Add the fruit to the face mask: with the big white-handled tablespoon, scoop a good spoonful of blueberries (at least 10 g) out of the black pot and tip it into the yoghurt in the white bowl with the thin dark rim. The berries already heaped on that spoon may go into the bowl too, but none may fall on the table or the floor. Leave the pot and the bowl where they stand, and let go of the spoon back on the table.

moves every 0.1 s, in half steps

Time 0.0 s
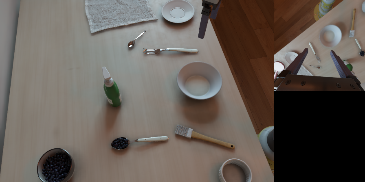C561 R547648386500600500447500415080e598556343

hold
R499500497500502500500
R497502493498506499500
R491504483498516496500
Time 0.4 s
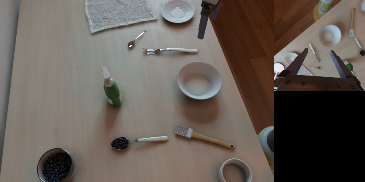C561 R546648385501600499444500417080e598556343

R482506471498528496500
R475508457496542495500
R468512444492554493500
R463518438491560492500
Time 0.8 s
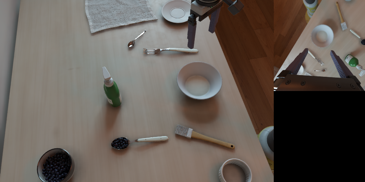C561 R540651374504600494419500441080e594557342

R462522435488562493500
R460526434486564496500
R460528434488564497500
R460532434488564497500
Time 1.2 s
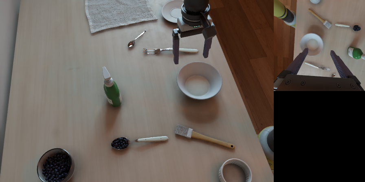C561 R531657360503599483401500486080e587560341

R458536433487564499500
R457540435487562502500
R456542437488562504460
R456546437488564504500
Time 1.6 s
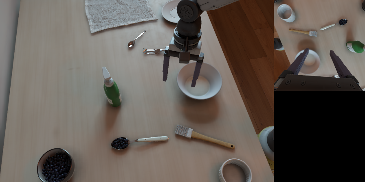C561 R522666345491597475406500534069e583563339

R456548437489564507500
R455550438489564507500
R454552440490564508500
R454556440491562511500
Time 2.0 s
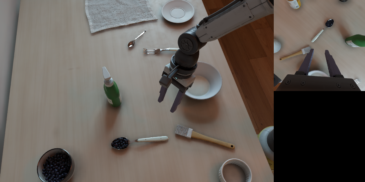C561 R511678331474594477434500575040e578566334

R456558441493562512500
R458558445494560510500
R460556450496556511500
R465548458497548510500
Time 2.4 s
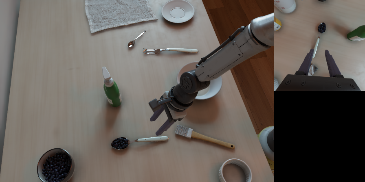C561 R502691319458590488472500596040e571573325

R473538467498538508500
R483526478499524506500
R491512488500512504500
R496504495499506502500
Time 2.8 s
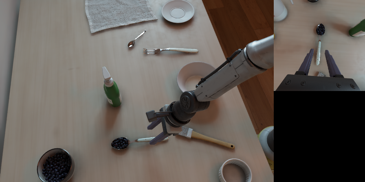C561 R499696315454588495488500599040e569580319

R498500499
hold
hold
R500506500500500500492
R498514499
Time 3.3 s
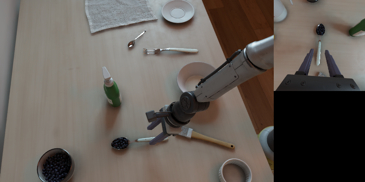C561 R499696315454588495489500599036e569580319

R498528499
R501538498
R501536498
R498526499
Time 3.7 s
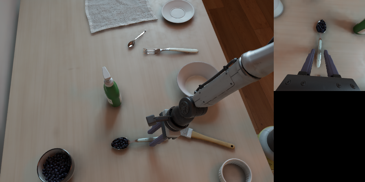C561 R499703315454588495489500599032e569587319

R498516499
R500508500
R500504500
hold
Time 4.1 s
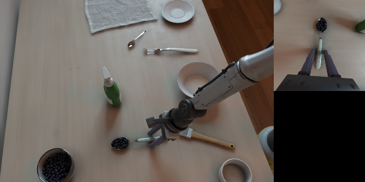C561 R499706315453588495489500599032e569590319

hold
R502500501500500500490
hold
R500500500
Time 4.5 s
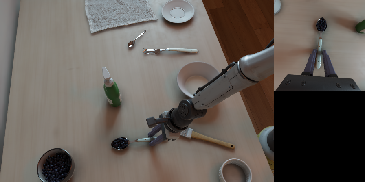C561 R499706315453588495489500599022e569590319

hold
R500500500500500500478
hold
hold
hold
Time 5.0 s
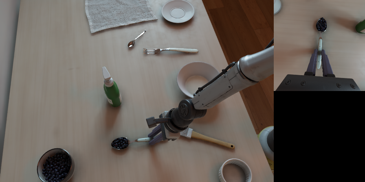C561 R499706315453588495489500599014e569590319

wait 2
R500498500
R500492500
R500486500501500503500
R498478499
